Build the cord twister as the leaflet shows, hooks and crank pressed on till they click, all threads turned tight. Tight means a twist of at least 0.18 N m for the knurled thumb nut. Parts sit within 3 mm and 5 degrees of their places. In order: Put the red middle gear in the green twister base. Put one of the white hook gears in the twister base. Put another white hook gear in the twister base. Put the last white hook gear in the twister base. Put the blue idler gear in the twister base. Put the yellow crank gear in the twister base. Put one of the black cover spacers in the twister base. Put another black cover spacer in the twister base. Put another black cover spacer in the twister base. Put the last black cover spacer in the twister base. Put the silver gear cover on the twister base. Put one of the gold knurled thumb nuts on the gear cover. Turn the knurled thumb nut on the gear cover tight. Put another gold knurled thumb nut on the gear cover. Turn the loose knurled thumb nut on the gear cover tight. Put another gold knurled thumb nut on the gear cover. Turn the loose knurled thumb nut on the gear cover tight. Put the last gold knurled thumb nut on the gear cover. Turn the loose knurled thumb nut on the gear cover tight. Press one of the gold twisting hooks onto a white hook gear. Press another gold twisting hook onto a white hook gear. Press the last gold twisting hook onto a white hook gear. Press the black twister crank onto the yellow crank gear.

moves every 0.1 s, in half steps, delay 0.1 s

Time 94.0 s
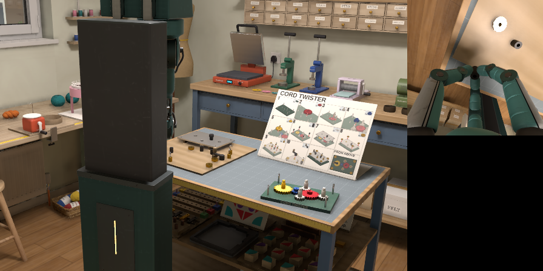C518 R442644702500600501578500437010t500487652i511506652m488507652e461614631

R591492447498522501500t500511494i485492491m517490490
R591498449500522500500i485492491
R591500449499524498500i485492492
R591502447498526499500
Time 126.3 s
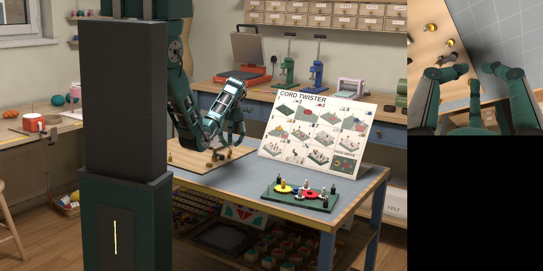C518 R520641684500600500509500400027t500479652i519511652m481511652e489616620

R438498586502480499500
R436500584502482501500
R438504584502482501500
R442510578502484499500
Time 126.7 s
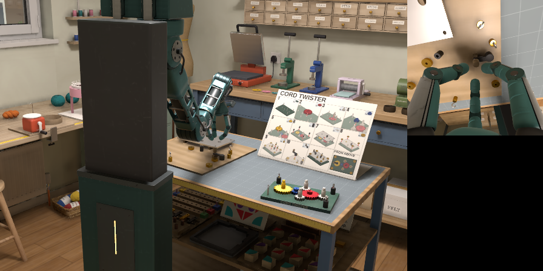C518 R506642703500600500524500403027t500479652i519511652m481511652e485610632

R450516570500488500500
R463522551500492500500
R480524529502494501500
R493520511
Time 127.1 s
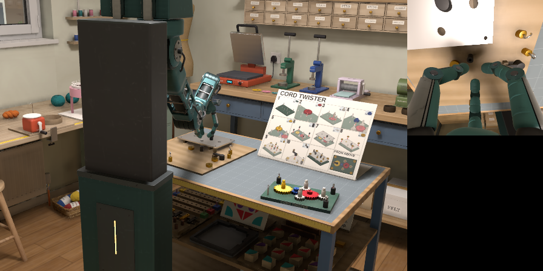C518 R496645715500600499532499405027t500479652i519511652m481511652e483605638

R501508502502500499500
hold
R500500500
hold
